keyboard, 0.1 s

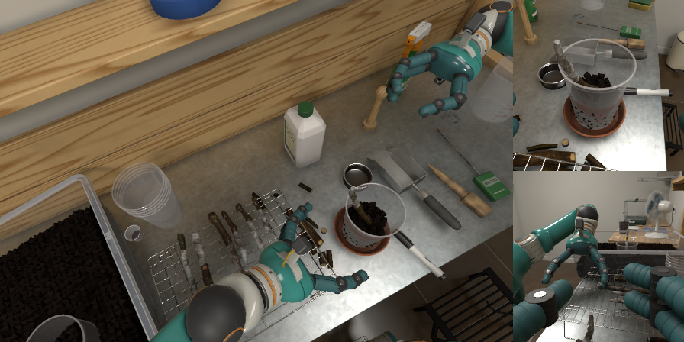R 222 375 330, -75 5 -66, -66 -3 75, 38, tips 0 -28 145, 12 27 147, -12 27 146. L 78 496 127, 70 51 50, 58 -1 -81, 124, tips 0 71 146, 12 -70 147, -12 -70 147. Camera 698, -9 87 48, 100 10 0

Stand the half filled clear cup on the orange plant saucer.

esc
